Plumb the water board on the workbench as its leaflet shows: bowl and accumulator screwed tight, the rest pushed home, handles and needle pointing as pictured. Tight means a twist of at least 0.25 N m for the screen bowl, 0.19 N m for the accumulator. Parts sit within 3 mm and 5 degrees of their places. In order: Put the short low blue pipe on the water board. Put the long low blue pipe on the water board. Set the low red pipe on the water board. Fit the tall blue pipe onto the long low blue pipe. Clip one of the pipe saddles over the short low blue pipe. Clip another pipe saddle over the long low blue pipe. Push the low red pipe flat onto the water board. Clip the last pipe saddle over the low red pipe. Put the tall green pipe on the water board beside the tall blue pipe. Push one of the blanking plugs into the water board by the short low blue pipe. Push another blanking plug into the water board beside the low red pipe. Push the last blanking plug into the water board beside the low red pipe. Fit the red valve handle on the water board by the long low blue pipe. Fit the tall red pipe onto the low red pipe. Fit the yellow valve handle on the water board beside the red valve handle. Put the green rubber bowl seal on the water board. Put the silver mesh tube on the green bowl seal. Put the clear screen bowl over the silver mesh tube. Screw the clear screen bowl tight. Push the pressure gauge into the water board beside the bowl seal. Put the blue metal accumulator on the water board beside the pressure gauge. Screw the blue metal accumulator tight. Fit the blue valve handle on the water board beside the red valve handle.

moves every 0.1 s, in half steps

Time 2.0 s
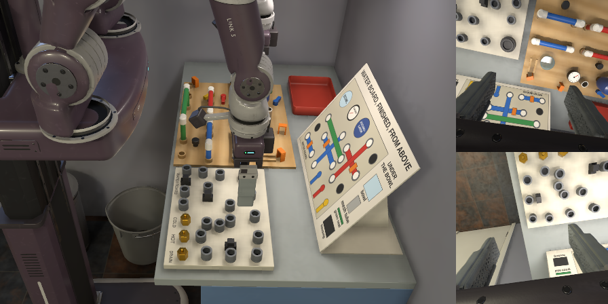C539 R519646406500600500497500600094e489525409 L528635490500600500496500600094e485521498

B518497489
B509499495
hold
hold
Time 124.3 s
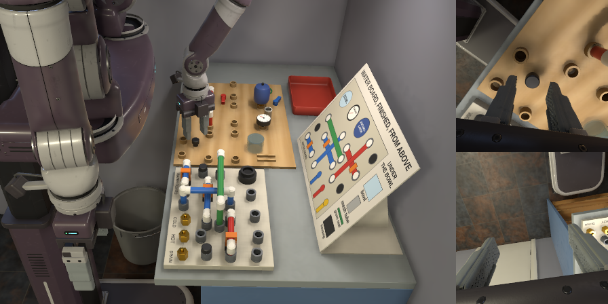C539 R457646363500600500498500600094e456520373 L490693507500600500586500551042e516571509

L498526500
L498524502
L498516502
L500508502
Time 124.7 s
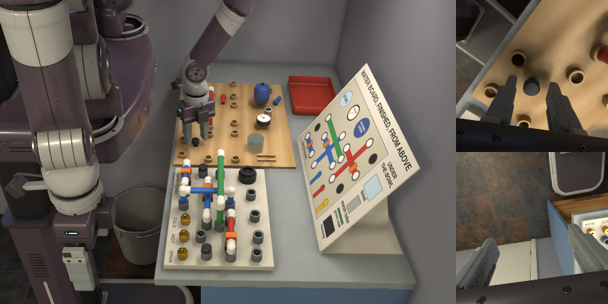C539 R457646363500600500498500600094e456520373 L490698507499600500586501551042e517576509

L498504500
L498502500
hold
hold
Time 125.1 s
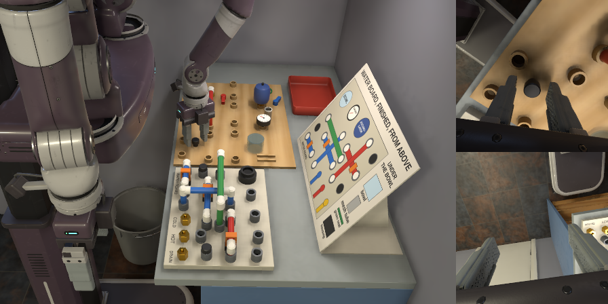C539 R457646363500600500498500600094e456520373 L490698507500600500586501551042e517577509

L500500502500500500460
hold
hold
hold
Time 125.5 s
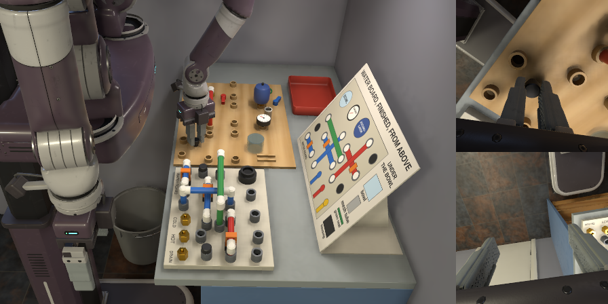C539 R457646363500600500498500600094e456520373 L490699507499600500586501551021e517577509

L498494500
L498472500
L502448496
L510432470500498500500
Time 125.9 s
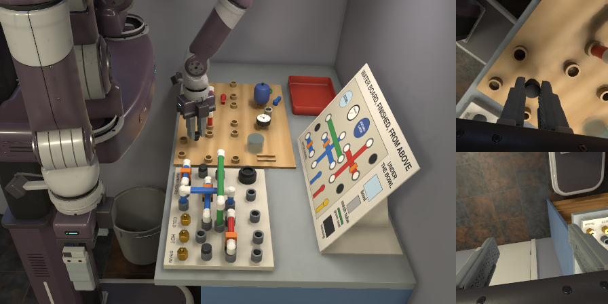C539 R457646363500600500498500600094e456520373 L491691506500600500586500551021e516571509

L521426440500496500500
L531422414500496500500
L537424400500496500500
L541426394500494502500
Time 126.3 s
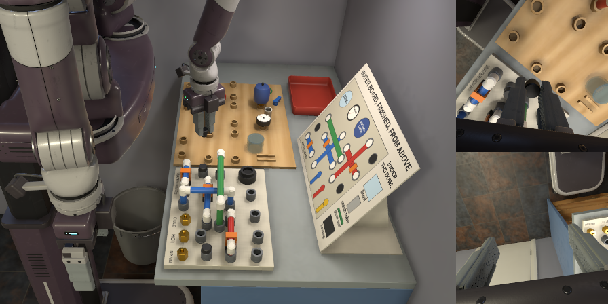C539 R457646362500600500498500600094e456520373 L498675487501600501584499554021e508551486

L541432392498494502500
L545454386498494500500
L549480379498494500500
L549498375500494500500
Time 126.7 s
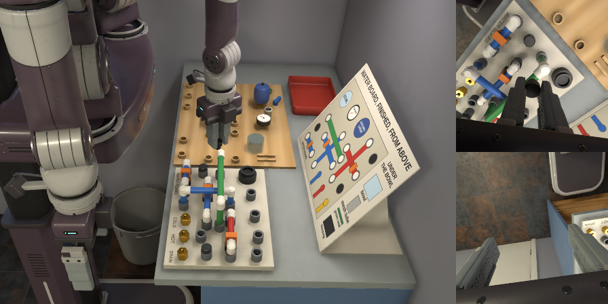C539 R457646363500600500498500600094e456520373 L508667462500600501582500558021e498541471

L551500371500494500500
L549502369498494500500
L547508371498492500500
L545526376498492498500
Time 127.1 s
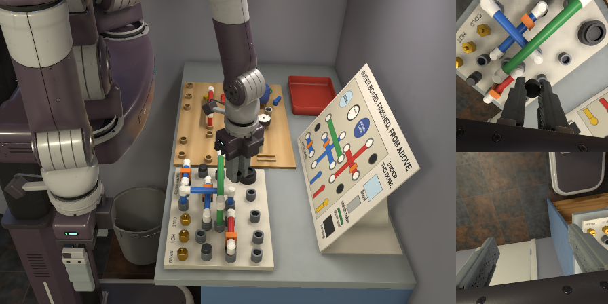C539 R457646363500600500498500600094e456520373 L517668438499600501579500561021e495548458

L543546382496494498500
L541564394496494498500
L537574406
L527568426498496498500
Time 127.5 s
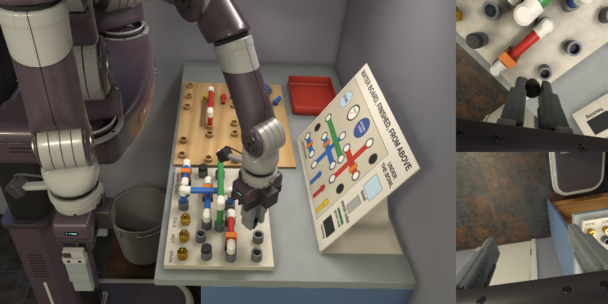C539 R457646363500600500498500600094e456520373 L527682413499600501577500564021e497569447

L519552446
L510532466
L506518482
hold
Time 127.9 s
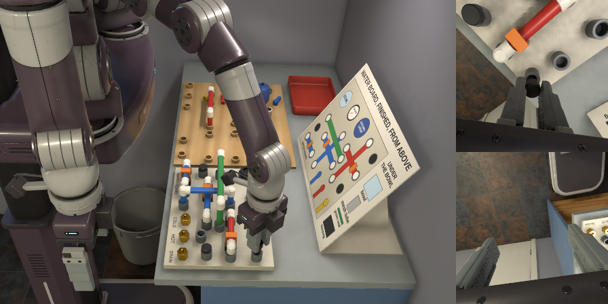C539 R457646363500600500498500600094e456520373 L529689406500600501576500565021e497582444

hold
hold
L498502502
L498506502
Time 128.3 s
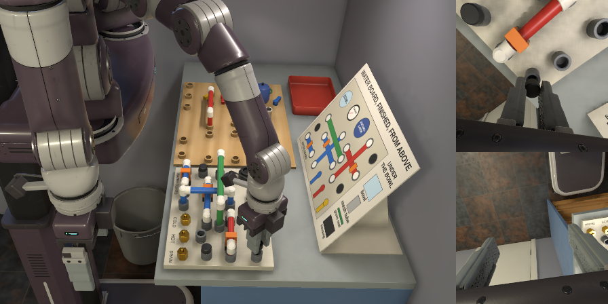C539 R457646363500600500498500600094e456520373 L529689406500600500576500565021e497583444

L500510502
L500510502
L498510502
L498510502
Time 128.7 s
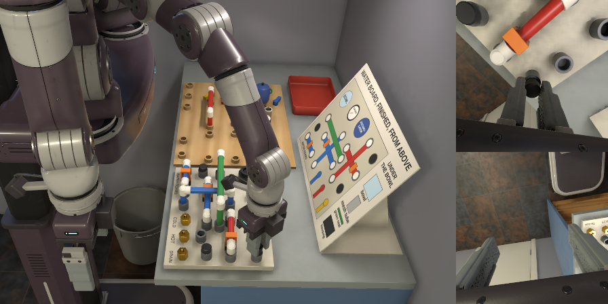C539 R457646363500600500498500600094e456520373 L529691406500600500576500565021e497585444

L498512502
L498514502
L498514502
L498516502
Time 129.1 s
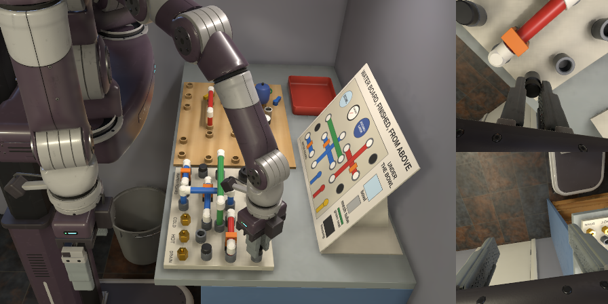C539 R457646363500600500498500600094e456520373 L529693406500600500576500565021e497587444

L498518502
L498514502
hold
L498510502
L498506502
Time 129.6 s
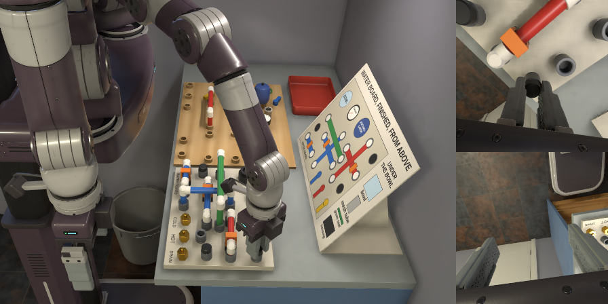C539 R457646363500600500498500600094e456520373 L529693406500600500576500565021e497588444

hold
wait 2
L500498502
hold
hold
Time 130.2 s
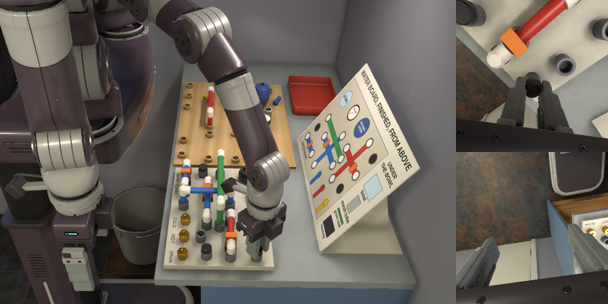C539 R457646363500600500498500600094e456520373 L529693406500600500576500565021e497588444

hold
L498498502
hold
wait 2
L498498502500500500540
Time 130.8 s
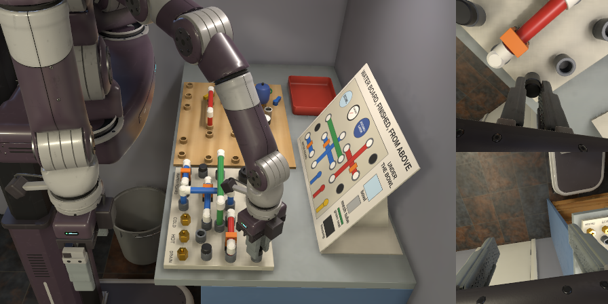C539 R457646363500600500498500600094e456520373 L529693406500600500576500565021e497587444

L498498502500500500540
L498498502500500500529
hold
L500494502
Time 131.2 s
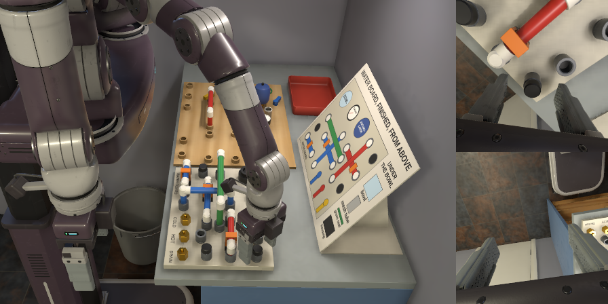C539 R457646363500600500498500600094e456520373 L529693406500600500576500565064e497587444

L500476502
L498456510500498500500
L496448542500492500500
L493450580500486500500
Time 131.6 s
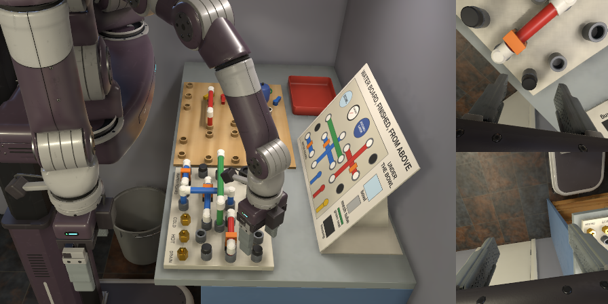C539 R457646363500600500498500600094e456520373 L529687407500600500575500566064e498578445

L491460612500482500500
L489470630500478502500
L488474636500478502500
L488474636502478502500
